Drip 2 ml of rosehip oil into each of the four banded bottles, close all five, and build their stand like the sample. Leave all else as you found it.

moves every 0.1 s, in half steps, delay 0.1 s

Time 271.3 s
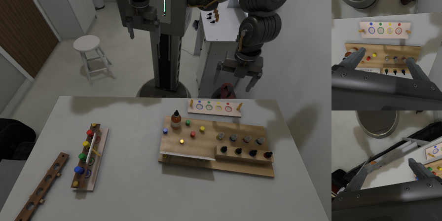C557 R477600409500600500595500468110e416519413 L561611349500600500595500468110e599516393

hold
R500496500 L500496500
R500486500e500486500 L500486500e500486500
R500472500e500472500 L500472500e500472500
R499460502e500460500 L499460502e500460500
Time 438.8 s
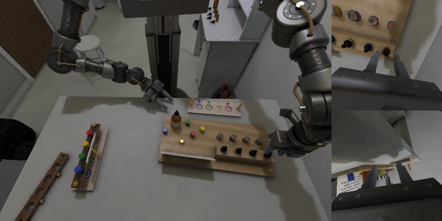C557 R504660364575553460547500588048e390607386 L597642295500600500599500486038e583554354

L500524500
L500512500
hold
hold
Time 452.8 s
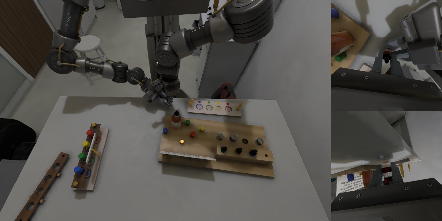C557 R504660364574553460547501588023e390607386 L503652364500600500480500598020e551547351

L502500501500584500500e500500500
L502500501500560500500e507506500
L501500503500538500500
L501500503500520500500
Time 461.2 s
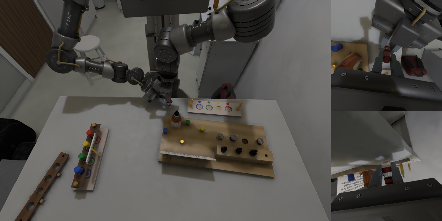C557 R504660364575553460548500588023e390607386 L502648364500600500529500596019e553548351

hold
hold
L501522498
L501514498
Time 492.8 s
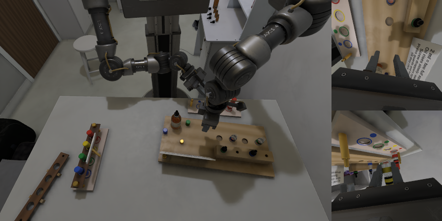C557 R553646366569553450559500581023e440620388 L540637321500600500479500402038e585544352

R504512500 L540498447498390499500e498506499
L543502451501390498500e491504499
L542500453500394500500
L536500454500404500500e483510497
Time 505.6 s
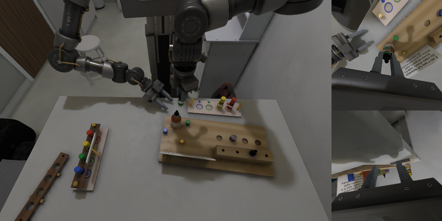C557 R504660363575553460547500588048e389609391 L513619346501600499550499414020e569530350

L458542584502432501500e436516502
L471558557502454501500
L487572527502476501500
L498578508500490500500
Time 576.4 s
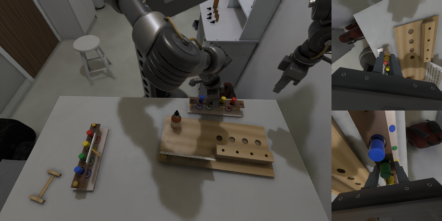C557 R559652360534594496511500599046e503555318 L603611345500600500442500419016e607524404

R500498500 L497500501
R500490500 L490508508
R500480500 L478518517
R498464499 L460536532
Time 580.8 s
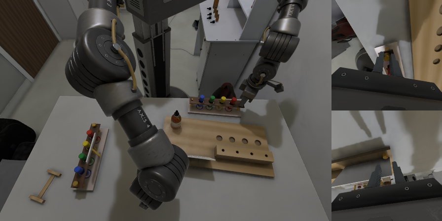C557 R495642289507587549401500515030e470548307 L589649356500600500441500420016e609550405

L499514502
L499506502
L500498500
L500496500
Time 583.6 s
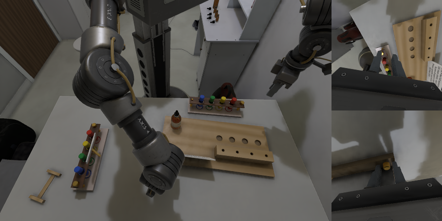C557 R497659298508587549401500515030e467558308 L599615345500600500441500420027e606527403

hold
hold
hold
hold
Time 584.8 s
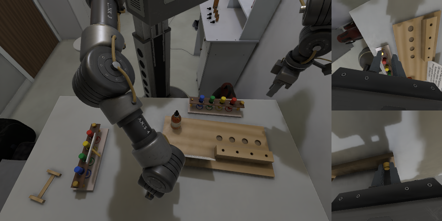C557 R496655295508587549401500515016e468556308 L599615345500600500441500420027e606527403

R494450466
R498446476
R501442491
R505434512502504501500
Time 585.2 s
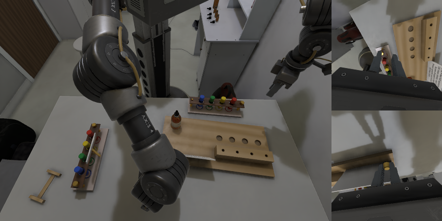C557 R496645288508587549401501515016e472550307 L599615345500600500441500420027e606527403

R513428533502508501500
R526430559502514501500
R536434581500518500500
R544450595500524500500e406482505
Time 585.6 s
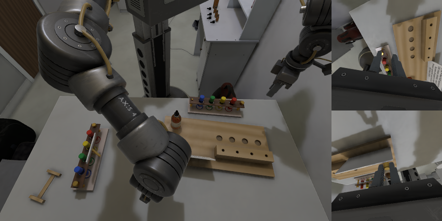C557 R499630294510587549402500521016e459540306 L599615345500600500441500420027e606527403

R549468603501526498500
R551484607501526498500
R550496608503528499500
R550500608503528499500
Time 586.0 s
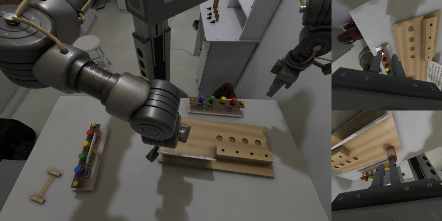C557 R508622315518587545407500538016e442539307 L599615345500600500441500420027e606527403

R550504608503528499500
R550512608501528498500e513524498
R550526608501526498500
R549544605503526499500
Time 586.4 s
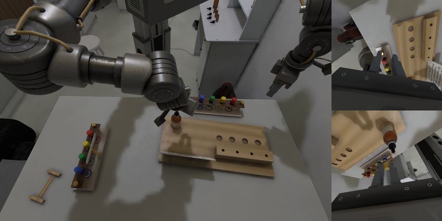C557 R519623338528587541417500556016e441544308 L599615345500600500441500420027e606527403

R546558599503526499500
R538560582503520499500
R526554562500514500500
R515538537500510500500
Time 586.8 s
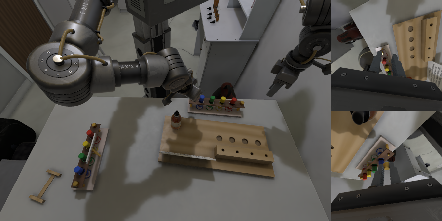C557 R528634358535587536428500569016e451556308 L599615345500600500441500420027e606527403

R506520517
R501508505
R499504502
hold
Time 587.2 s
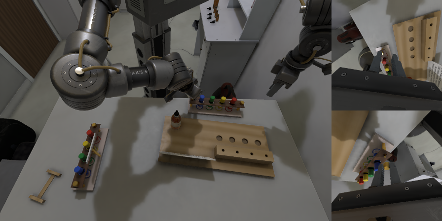C557 R531639363536587535431500572016e454561309 L599615345500600500441500420027e606527403

hold
R500506500
R500516500
R500526500
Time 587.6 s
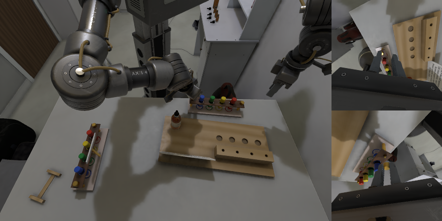C557 R530640363536587535431500572016e454562309 L599615345500600500441500420027e606527403

R500534500
R500532500
R502528501
R502524504
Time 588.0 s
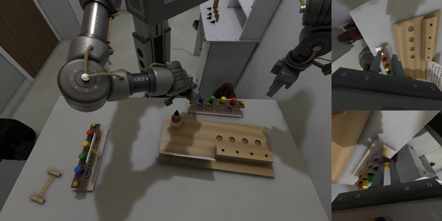C557 R530646363536587535431500572016e454566310 L599615345500600500441500420027e606527403

R504522505
R503524506
R503526506
hold
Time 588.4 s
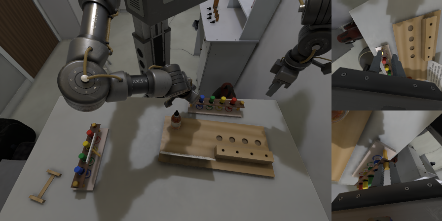C557 R531647363537586535431500572016e454567311 L598614345500600500441500420027e606527403

R505526507
L503500499
hold
hold
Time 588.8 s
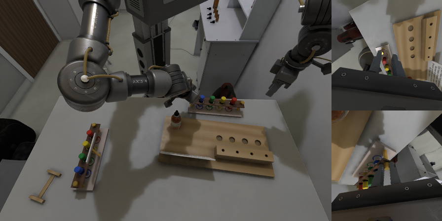C557 R531647363537586535431500572016e454567311 L598615345500600500441500420027e606527403

R503520506
R502512504 L504502498
R501504503e510494499
R501498503
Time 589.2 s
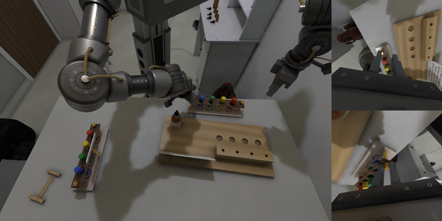C557 R531647363537586535431500572016e454567310 L599615345500600500441500420027e607527403

R501496503
hold
hold
hold
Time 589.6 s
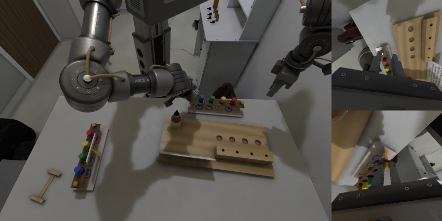C557 R531647363536587535431500572016e455566310 L599615345500600500441500419027e606527403

R500496500500500500511
hold
hold
hold
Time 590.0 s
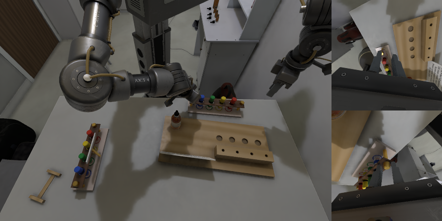C557 R531647363536587535431500572027e455565310 L599615345500600500441500420027e606527403

R498500499
R494494494
R486482487
R475464476
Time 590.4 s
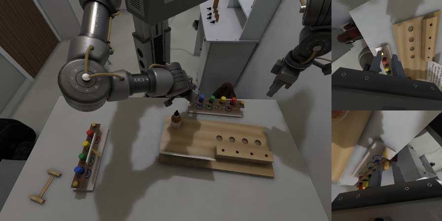C557 R530646362536587535431500572027e454565310 L599615345500600500441500420027e606527403

R464448467500500500533
R464434467
R470426473
R483424485
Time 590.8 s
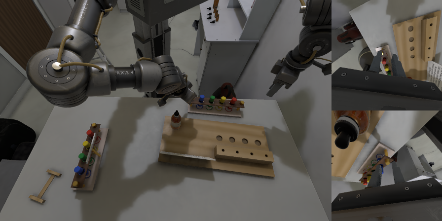C557 R524636356536587534431500572034e444557309 L599615345500600500441500420027e606527403

R496426495
R502440501
R502456501e500464496
R500474500e504476498
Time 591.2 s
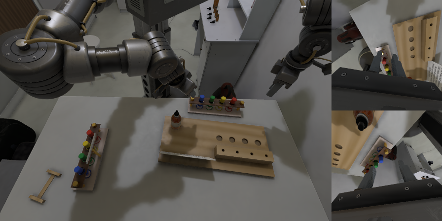C557 R521621354536587534431500572060e441547308 L599615345500600500441500420027e606527403

R500488500
hold
hold
hold
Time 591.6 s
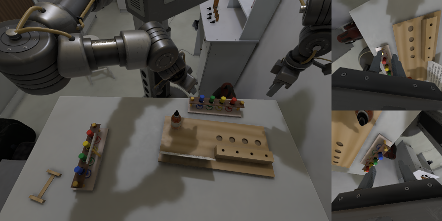C557 R521617354536587535431500572060e441544308 L599615345500600500441500420027e606527403

hold
hold
hold
hold
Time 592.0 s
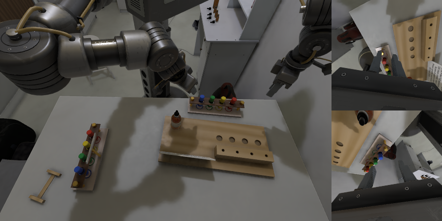C557 R521617354536587535431500572060e441544308 L599615345500600500441500420027e606527403

hold
hold
hold
hold
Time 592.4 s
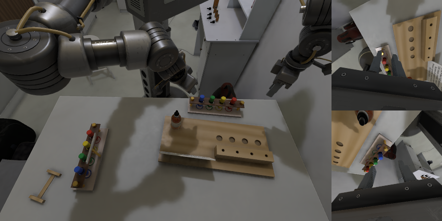C557 R521617354536587535431500572060e441544308 L599615345500600500441500420027e606527403

hold
hold
hold
hold
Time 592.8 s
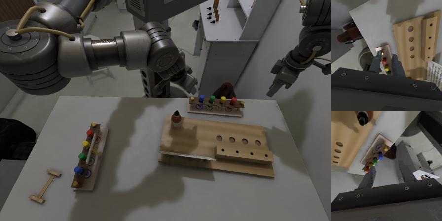C557 R521617354536587535431500572060e441544308 L599615345500600500441500420027e606527403

hold
hold
hold
hold
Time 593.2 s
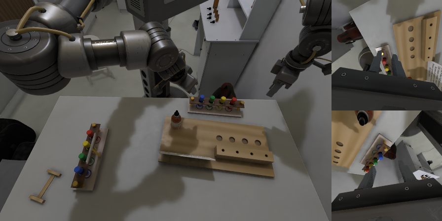C557 R521617354536587535431500572060e441544308 L599615345500600500441500420027e606527403

done
